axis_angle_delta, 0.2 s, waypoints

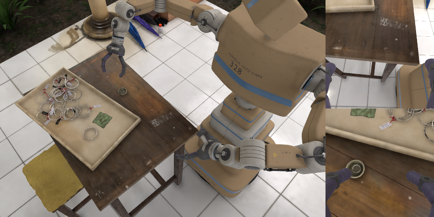R 446 -550 101, 58 24 -77, 39 -92 0, 79, tips 0 -49 145, 0 47 145. L 478 19 153, -2 -73 -68, -100 -5 8, 126, tips 0 75 146, 0 -74 146. Camera 841 287 1045, -37 -43 -82, -72 69 -3

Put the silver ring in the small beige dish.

right position: -0.6 -1.1 1.1; rotation: -0.45 0.88 0.18 2.5; gripper: 8.8; thumb: 0.0 -0.3 0.1; index: 0.0 0.6 0.2
left position: 0.0 0.0 -0.1; thumb: 0.0 0.0 0.0; index: 0.0 0.0 0.0
